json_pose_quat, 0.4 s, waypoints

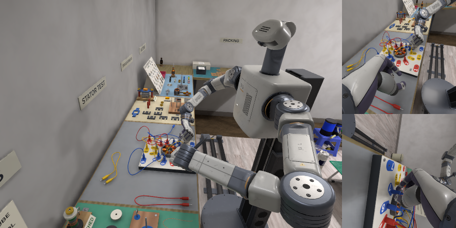R 393 -128 46, 62 43 -66, -57 82 0, 1, tips 13 36 124, 16 59 125, 6 44 66, -9 40 59, -21 39 53. L 401 154 157, -43 -25 -87, -50 86 0, 9, tips 16 -30 124, 15 -64 125, 7 -43 74, -10 -41 66, -21 -39 60. Base. Camera 550 777 744, -9 -87 -48, -100 9 3
{"right": {"position": [0.393, -0.128, 0.046], "rotation": [0.393, -0.274, 0.869, 0.124], "gripper": 0.001, "thumb": [0.013, 0.036, 0.124], "index": [0.016, 0.059, 0.125], "middle": [0.006, 0.044, 0.066], "ring": [-0.009, 0.040, 0.059], "little": [-0.021, 0.039, 0.053]}, "left": {"position": [0.401, 0.154, 0.157], "rotation": [0.250, 0.252, -0.933, 0.067], "gripper": 0.009, "thumb": [0.016, -0.030, 0.124], "index": [0.015, -0.064, 0.125], "middle": [0.007, -0.043, 0.074], "ring": [-0.010, -0.041, 0.066], "little": [-0.021, -0.039, 0.060]}, "base": [0.000, 0.000, 0.000]}

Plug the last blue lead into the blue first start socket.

{"right": {"position": [0.393, -0.127, 0.049], "gripper": 0.005, "thumb": [0.014, 0.033, 0.123], "index": [0.016, 0.062, 0.125], "ring": [-0.010, 0.040, 0.058], "little": [-0.021, 0.040, 0.054]}, "left": {"thumb": [0.015, -0.030, 0.124], "middle": [0.007, -0.043, 0.075]}}
